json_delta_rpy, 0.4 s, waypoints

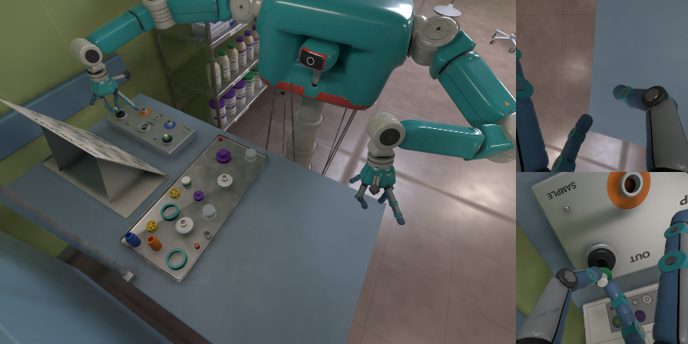R 351 -697 942, 1 0 -100, 96 28 1, 8, tips 0 -9 124, 86 0 116, 0 12 124, -90 0 114. L 419 272 993, 27 28 -92, 66 -75 -4, 36, tips 0 25 124, 96 0 108, 0 -24 123, -96 0 108. Base. Camera 857 86 1578, -56 -20 -81, -38 92 3

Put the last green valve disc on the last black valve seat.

{"right": {"position": {"x": -3.4, "y": 2.4, "z": -2.3}, "rotation": {"roll": 0.0, "pitch": -0.1, "yaw": 0.0}, "grip": 0.00, "thumb": {"thumb_x": 0.0, "thumb_y": 3.6, "thumb_z": -2.2}, "index": {"index_x": 3.8, "index_y": 0.0, "index_z": -3.2}, "middle": {"middle_x": 0.0, "middle_y": -5.6, "middle_z": -2.5}, "ring": {"ring_x": -0.4, "ring_y": 0.0, "ring_z": 0.3}}, "left": {"position": {"x": -0.2, "y": 0.0, "z": 0.1}, "grip": 0.29, "index": {"index_x": -0.5, "index_y": 0.0, "index_z": 0.3}, "middle": {"middle_x": 0.0, "middle_y": -0.8, "middle_z": 0.0}}}
